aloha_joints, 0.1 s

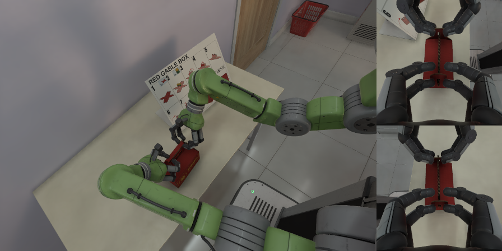R joints -16 -8 51 70 77 -123 69, 484 63 158, 1 59 -81, 100 -2 0, 14, tips 18 -15 131, 18 15 131, -18 15 131, -18 -15 130. L joints 14 -20 86 33 86 -134 43, 484 149 154, -1 -59 -81, -100 3 0, 14, tips 19 15 130, 18 -15 130, -18 -15 130, -18 15 130. Torso joints 755. Base. Camera 241 263 791, 37 -37 -85, -81 -57 -10
[0.236, -0.351, 1.498, 0.581, 1.503, -2.347, 0.751, 0.11, 0.019, 0.015, 0.130, 0.018, -0.015, 0.130, -0.018, -0.015, 0.130, -0.018, 0.015, 0.130, -0.274, -0.131, 0.885, 1.218, 1.349, -2.144, 1.212, 0.11, 0.018, -0.015, 0.131, 0.018, 0.015, 0.131, -0.018, 0.015, 0.131, -0.018, -0.015, 0.130, 0.755, 0.000, 0.000, 0.000]

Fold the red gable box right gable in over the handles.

[0.237, -0.350, 1.497, 0.581, 1.504, -2.347, 0.751, 0.11, 0.019, 0.015, 0.130, 0.018, -0.015, 0.131, -0.018, -0.015, 0.130, -0.018, 0.015, 0.130, -0.291, -0.121, 0.874, 1.213, 1.332, -2.121, 1.207, 0.11, 0.018, -0.015, 0.131, 0.018, 0.015, 0.130, -0.018, 0.015, 0.130, -0.018, -0.015, 0.130, 0.755, 0.000, 0.000, 0.000]
